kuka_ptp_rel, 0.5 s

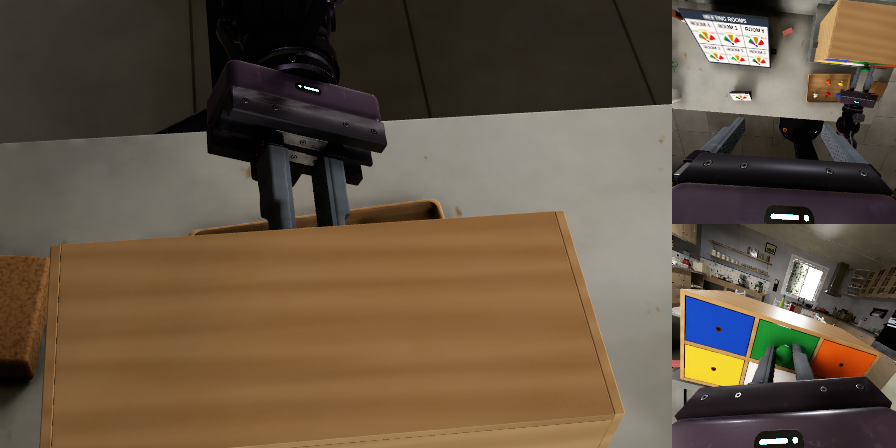R joints -2 -8 -32 83 32 8 153, 599 -20 211, 100 0 0, 0 -92 39, 24. L joints 144 34 -132 92 -84 41 134, 499 247 483, 0 0 -100, 0 -100 0, 110. Torso joints 860. Camera 1000 -68 754, -60 10 -79, 11 99 4

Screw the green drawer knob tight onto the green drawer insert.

R: PTP_REL {A1 1.75, A2 2.74, A3 -3.75, A4 -0.50, A5 3.93, A6 -1.41, A7 -8.19}
R: GRIP(38.9)
L: PTP_REL {A1 0.12, A2 0.24, A3 0.07, A4 0.38, A5 0.02, A6 -0.13, A7 0.20}
